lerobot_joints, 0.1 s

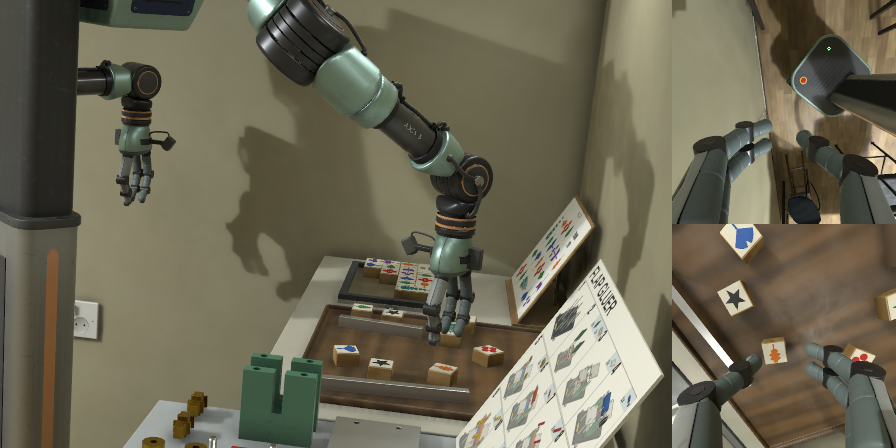R joints -28 62 78 68 -58 -32, 275 -604 80, 0 0 -100, 94 35 0, 46, tips 0 -32 145, 12 31 147, -12 31 147. L joints -36 -3 129 -3 -93 33, 220 229 119, 0 0 -100, -82 -58 0, 25, tips 0 22 145, 12 -21 146, -12 -21 146. Torso joints 894. Base. Camera -864 -1630 560, 65 73 -21, 76 -64 9
{"right_j1.pos": -27.6, "right_j2.pos": 61.8, "right_j3.pos": 78.4, "right_j4.pos": 67.7, "right_j5.pos": -57.5, "right_j6.pos": -32.2, "right_grip.pos": 36, "right_thumb_x.pos": 0.0, "right_thumb_y.pos": -32.3, "right_thumb_z.pos": 145.4, "right_index_x.pos": 11.5, "right_index_y.pos": 30.6, "right_index_z.pos": 146.9, "right_middle_x.pos": -11.5, "right_middle_y.pos": 30.9, "right_middle_z.pos": 146.6, "left_j1.pos": -36.5, "left_j2.pos": -3.3, "left_j3.pos": 129.2, "left_j4.pos": -2.8, "left_j5.pos": -92.8, "left_j6.pos": 33.0, "left_grip.pos": 20, "left_thumb_x.pos": 0.0, "left_thumb_y.pos": 22.0, "left_thumb_z.pos": 145.4, "left_index_x.pos": 11.5, "left_index_y.pos": -20.6, "left_index_z.pos": 146.3, "left_middle_x.pos": -11.5, "left_middle_y.pos": -20.6, "left_middle_z.pos": 146.3, "t1.pos": 893.6, "forward.pos": 0.0, "left.pos": 0.0, "turn_left.pos": 0.0}

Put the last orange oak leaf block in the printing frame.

{"right_j1.pos": -28.6, "right_j2.pos": 62.4, "right_j3.pos": 75.7, "right_j4.pos": 70.4, "right_j5.pos": -55.7, "right_j6.pos": -40.1, "right_grip.pos": 37, "right_thumb_x.pos": 0.0, "right_thumb_y.pos": -32.6, "right_thumb_z.pos": 145.4, "right_index_x.pos": 11.5, "right_index_y.pos": 30.5, "right_index_z.pos": 146.6, "right_middle_x.pos": -11.5, "right_middle_y.pos": 30.7, "right_middle_z.pos": 146.8, "left_j1.pos": -36.4, "left_j2.pos": -3.2, "left_j3.pos": 129.2, "left_j4.pos": -2.7, "left_j5.pos": -92.8, "left_j6.pos": 33.1, "left_grip.pos": 21, "left_thumb_x.pos": 0.0, "left_thumb_y.pos": 22.8, "left_thumb_z.pos": 144.9, "left_index_x.pos": 11.5, "left_index_y.pos": -20.7, "left_index_z.pos": 146.2, "left_middle_x.pos": -11.5, "left_middle_y.pos": -20.7, "left_middle_z.pos": 146.2, "t1.pos": 893.6, "forward.pos": 0.1, "left.pos": 0.1, "turn_left.pos": 0.0}
